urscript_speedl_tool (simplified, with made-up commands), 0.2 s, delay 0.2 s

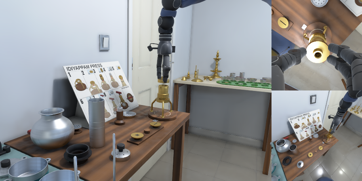R 141 150 1018, 0 100 0, -5 0 100, 48, tips 0 -35 176, 15 35 178, -15 36 178. Base. Camera 355, 0 21 98, 100 -1 0

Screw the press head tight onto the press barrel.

speedl(in_tool([0.000, 0.001, 0.033, -0.04, 0.00, -0.01]), a=5)
rq_move(199)
set_thumb([0.000, 0.000, 0.000])
set_index([0.000, 0.000, 0.000])
set_middle([0.000, 0.000, 0.000])
set_base([0.000, 0.000, 0.00])
